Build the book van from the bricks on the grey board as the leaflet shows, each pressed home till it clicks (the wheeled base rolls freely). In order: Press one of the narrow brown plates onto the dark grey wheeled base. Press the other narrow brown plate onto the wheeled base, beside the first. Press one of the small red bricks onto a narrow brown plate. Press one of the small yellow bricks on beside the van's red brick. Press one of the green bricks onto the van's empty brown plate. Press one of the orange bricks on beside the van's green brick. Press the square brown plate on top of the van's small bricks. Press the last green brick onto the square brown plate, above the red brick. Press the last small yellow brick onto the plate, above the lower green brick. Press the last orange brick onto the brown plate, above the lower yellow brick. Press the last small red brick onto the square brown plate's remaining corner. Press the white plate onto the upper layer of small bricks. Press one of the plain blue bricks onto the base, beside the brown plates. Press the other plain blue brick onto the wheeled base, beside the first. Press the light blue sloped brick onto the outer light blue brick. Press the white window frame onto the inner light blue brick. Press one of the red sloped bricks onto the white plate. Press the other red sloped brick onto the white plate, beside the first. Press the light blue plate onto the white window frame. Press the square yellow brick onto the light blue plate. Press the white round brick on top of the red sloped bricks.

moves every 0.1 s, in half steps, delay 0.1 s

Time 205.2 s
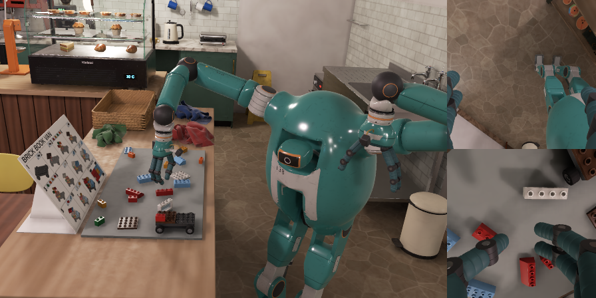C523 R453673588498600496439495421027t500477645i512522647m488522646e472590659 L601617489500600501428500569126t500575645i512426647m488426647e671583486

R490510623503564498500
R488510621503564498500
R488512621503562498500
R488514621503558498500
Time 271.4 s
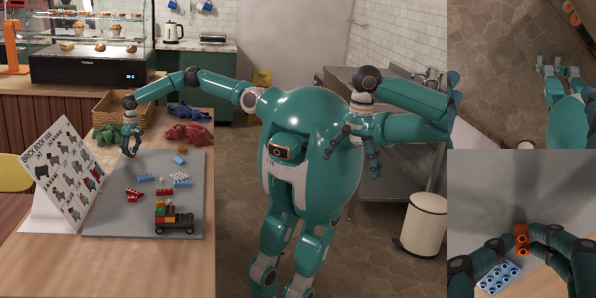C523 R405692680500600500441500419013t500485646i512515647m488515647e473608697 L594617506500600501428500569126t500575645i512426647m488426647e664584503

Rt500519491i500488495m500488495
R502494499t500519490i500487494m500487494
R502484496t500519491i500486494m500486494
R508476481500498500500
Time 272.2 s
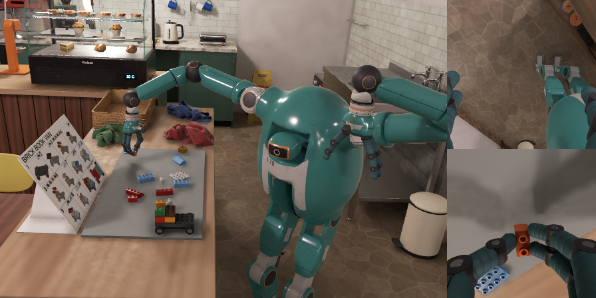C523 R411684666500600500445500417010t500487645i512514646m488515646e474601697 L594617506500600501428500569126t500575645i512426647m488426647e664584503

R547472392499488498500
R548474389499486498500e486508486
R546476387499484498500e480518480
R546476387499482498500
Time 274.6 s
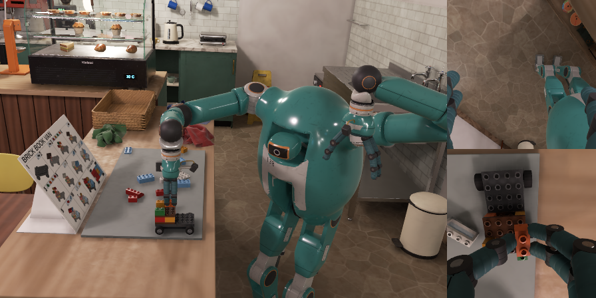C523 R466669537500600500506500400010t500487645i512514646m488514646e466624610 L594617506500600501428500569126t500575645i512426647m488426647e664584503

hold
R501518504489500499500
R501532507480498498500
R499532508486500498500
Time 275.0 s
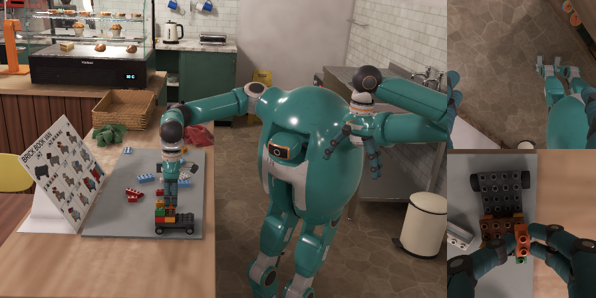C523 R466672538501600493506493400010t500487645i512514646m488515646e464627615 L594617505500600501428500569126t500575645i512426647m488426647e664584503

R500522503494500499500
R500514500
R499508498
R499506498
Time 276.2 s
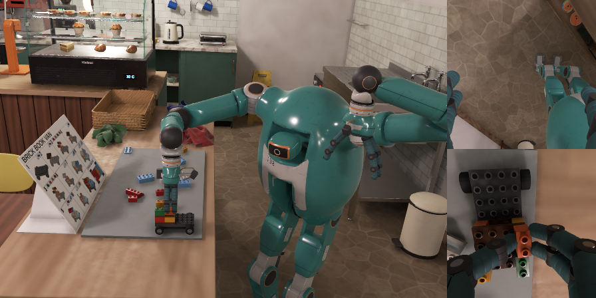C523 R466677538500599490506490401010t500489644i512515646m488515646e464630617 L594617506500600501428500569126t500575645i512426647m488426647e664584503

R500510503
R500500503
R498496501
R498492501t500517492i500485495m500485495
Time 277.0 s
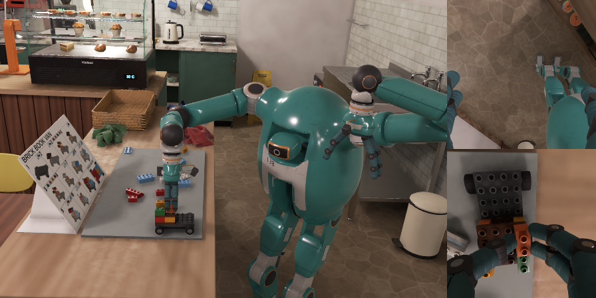C523 R466674538501600490506490401010t500488645i512515646m488515647e464629617 L594617506500600500428500569126t500575645i512426647m488426647e664584503

R501500502
R501500502
R498502501
R496506501494500499500
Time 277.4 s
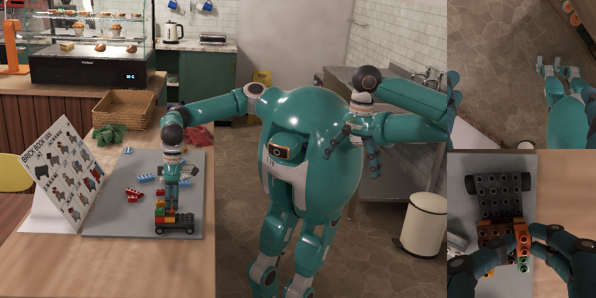C523 R466674538501600490506490401010t500488645i512515646m488515647e464629617 L594617506500600501428500569126t500575645i512426647m488426647e664584503

R494510502492500499500
R496510501494500499500
R498510501
R500506500
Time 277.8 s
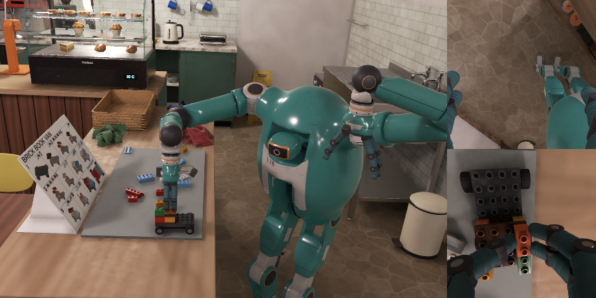C523 R465676539501599486506486401010t500488645i512515646m488515647e463631620 L594617506500600501428500569126t500575645i512426647m488426647e664584503

hold
hold
hold
R500500500
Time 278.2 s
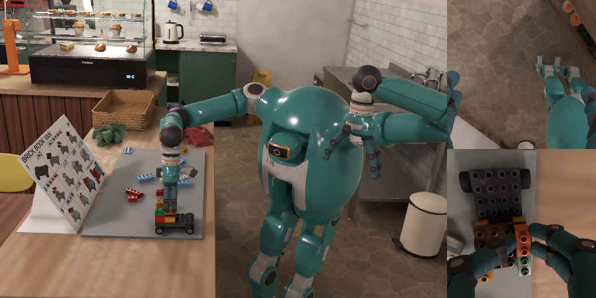C523 R465676538501599486506486401010t500488645i512515646m488515647e463631620 L594617506500600501428500569126t500575645i512426647m488426647e664584503

R500498500
hold
R500502500
hold
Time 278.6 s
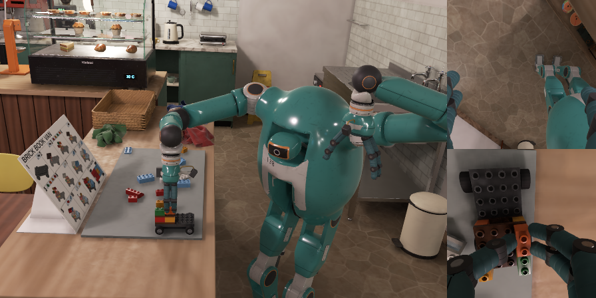C523 R465676539501599486506486401010t500488645i512515646m488515647e463631620 L594617506500600501428500569126t500575645i512426647m488426647e664584503

hold
hold
R500504500
R500506500
R500510500
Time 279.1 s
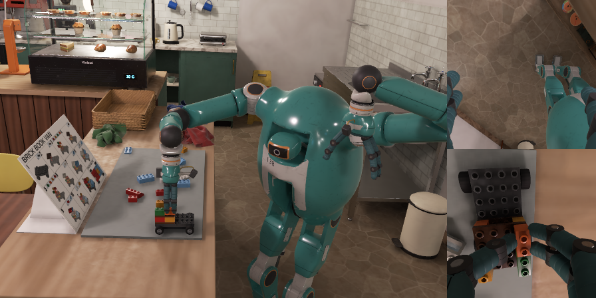C523 R465677538501599486506486401010t500488645i512515646m488515647e463631620 L594617506500600501428500569126t500575645i512426647m488426647e664584503

R500514500
R500514500
R500514500e500498500
Re499498498
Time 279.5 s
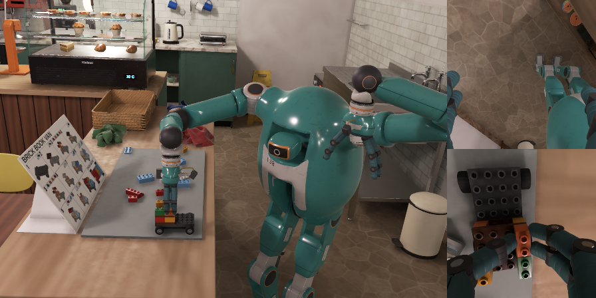C523 R465677538501599486506486401010t500488644i512515646m488515647e463631620 L594617506500600501428500569126t500575645i512426647m488426647e664584503

R500514500
hold
hold
hold
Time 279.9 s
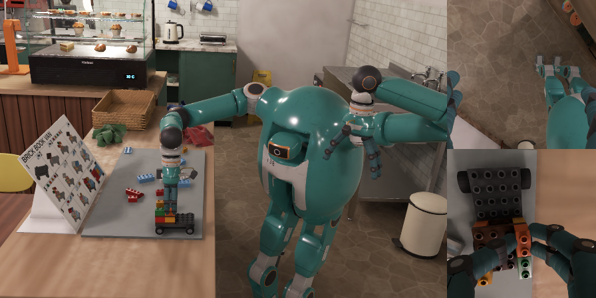C523 R465677538501599486506486401010t500488644i512515646m488515647e463631620 L594617506500600501428500569126t500575645i512426647m488426647e664584503

R500506500t500513494i500489496m500489496
R500500500503500500500t500505498i500496499m500496499
R499496498t500499500i500501500m500501500
R500492500t500498500i500502500m500502500
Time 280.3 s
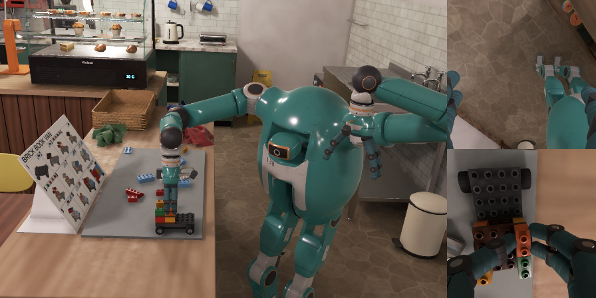C523 R465677538501599487506487401012t500486645i512516647m488516647e463630619 L594617505500600501428500569126t500575645i512426647m488426647e664584503

R498476501t500498500i500503500m500503500
R494460505t500497500i500504500m500504500
R477458526t500496500i500503500m500503500
R457466549504500499500t500496500
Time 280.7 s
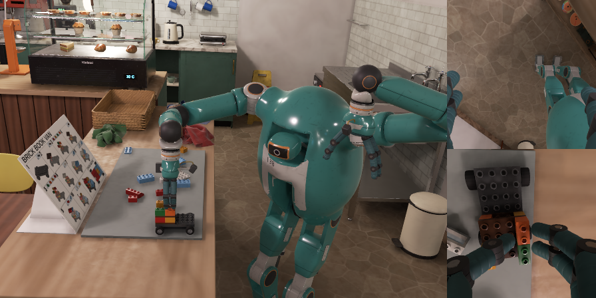C523 R463670541501599487506487401020t500483645i512520647m488520647e462627621 L594617505500600501428500569126t500575645i512426647m488426647e664584503

R436486568507500499500t500496501
R427508578508498501500
R423522583508498501500t500498500
R425526582508498501500
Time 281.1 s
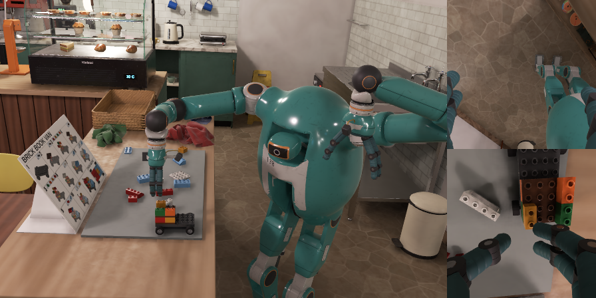C523 R448670557501600492507492401024t500479646i512520647m488520647e458625634 L594617506500600501428500569126t500575645i512426647m488426647e664584503

R426532581508498501500
R428534580508498501500
R436532571508498501500
R446526558
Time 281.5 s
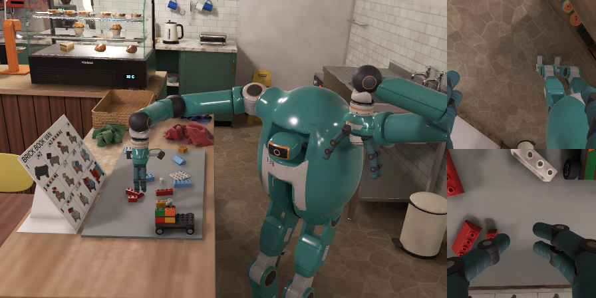C523 R433677575500600498509498400025t500479645i512520647m488520647e457626646 L594617506500600501428500569126t500575645i512426647m488426647e664584503

R461522541504500502500e499496524
R475514527
R490506513
R497502502
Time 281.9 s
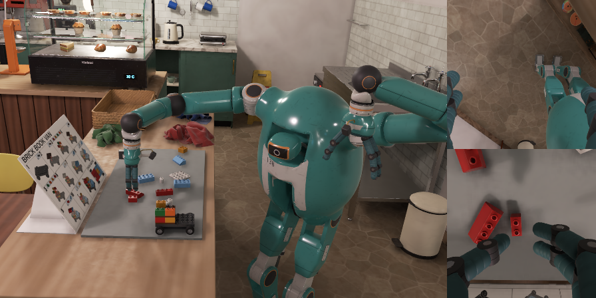C523 R427680582500600500509500400025t500479645i512520647m488520647e457625650 L594617506500600501428500569126t500575645i512426647m488426647e664584503

hold
hold
hold
hold
R501526504
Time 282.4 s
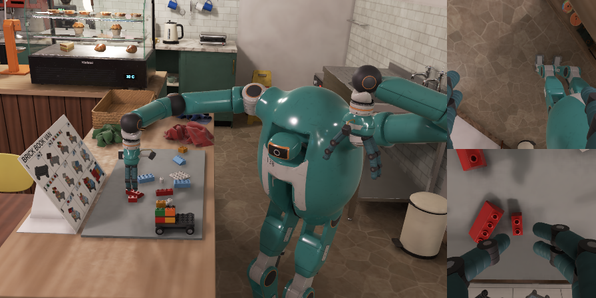C523 R427680581500600500509500400025t500479645i512520647m488520647e457625649 L594617506500600501428500569126t500575645i512426647m488426647e664584503

R499550508499500498500
R499552506
R498540501
R500528500
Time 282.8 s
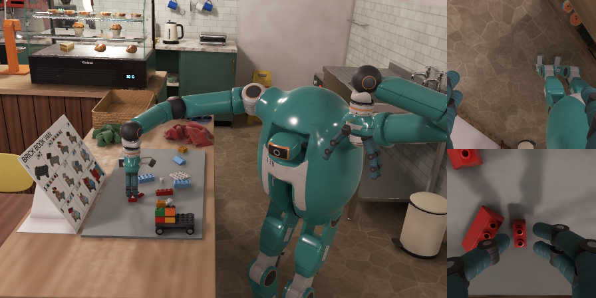C523 R426690582500600500509500400025t500479645i512520647m488520647e458630650 L594617506500600501428500569126t500575645i512426647m488426647e664584503

R500518500
R500508500
hold
hold
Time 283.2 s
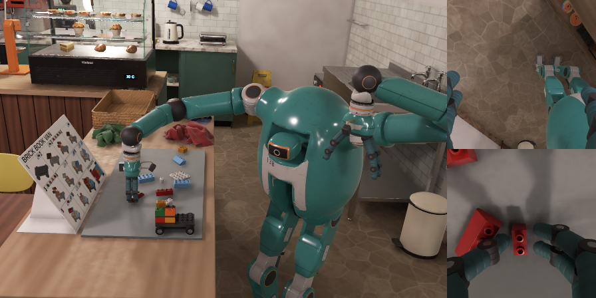C523 R426692583500600500509500400024t500479645i512520647m488520647e458631650 L594617506500600501428500569126t500575645i512426647m488426647e664584503

Rt500503501i500495500m500495500
Rt500504501m500494500
Rt500505500i500495500m500494500
Rt500506500i500495500m500494500
Rt500506500i500495500m500494500
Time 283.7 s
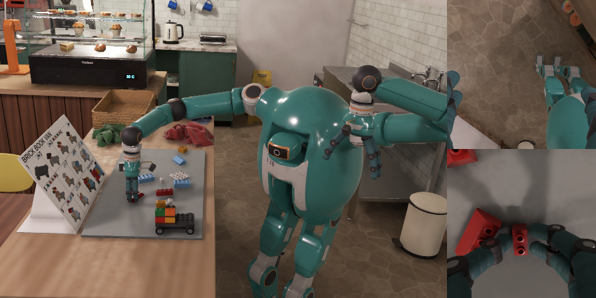C523 R426692583500600500509500400015t500483646i512515647m488515647e458631650 L594617506500600501428500569126t500575645i512426647m488426647e664584503

Rt500501499i500499499m500498499
Rt500508496i500494497m500494497
Rt500515492i500489495m500489494
Rt500520490i500486494m500485493
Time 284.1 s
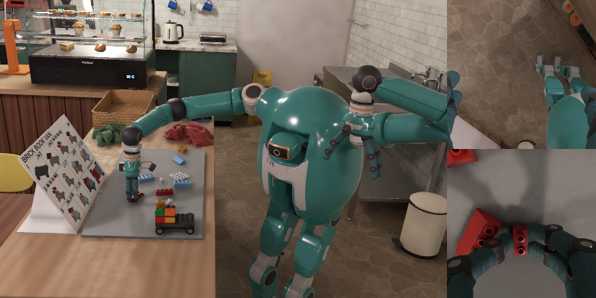C523 R426692583500600500509500400012t500484646i512514646m488513647e458631650 L594617506500600501428500569126t500575645i512426647m488426647e664584503

R502490499t500519491
R505478496i500486494
R516464485
R532458472
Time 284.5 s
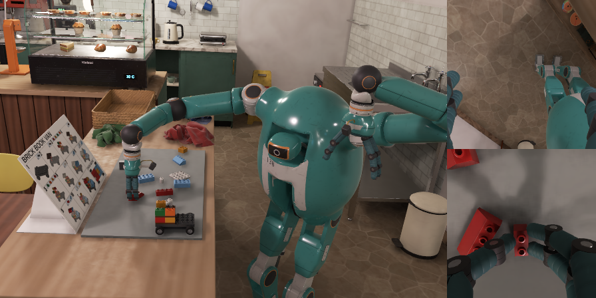C523 R427689582500600500509500400010t500486645i512513646m488513646e458629650 L594617506500600501428500569126t500575645i512426647m488426647e664584503

R551452458500502500500
R565450447
R573452438502502499500
R578454434e504484443
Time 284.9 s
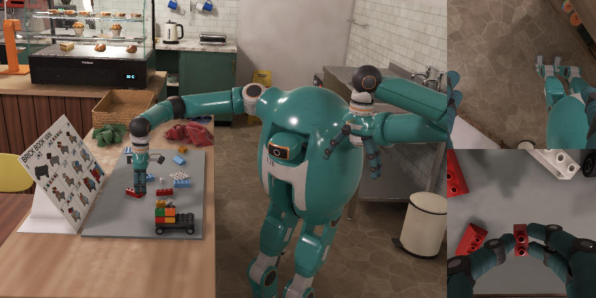C523 R439678572500600500508500400010t500486645i512513646m488513646e457627642 L594617506500600501428500569126t500575645i512426647m488426647e664584503

R581458431500502500500
R582462433
R573474440
R560482447
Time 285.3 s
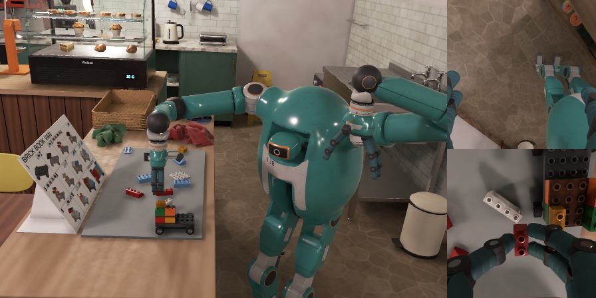C523 R457669557500600500507500400010t500486645i512513646m488513646e460625628 L594617506500600501428500569126t500575645i512426647m488426647e664584503

R543494464
R527504479499502498500
R513506490
hold
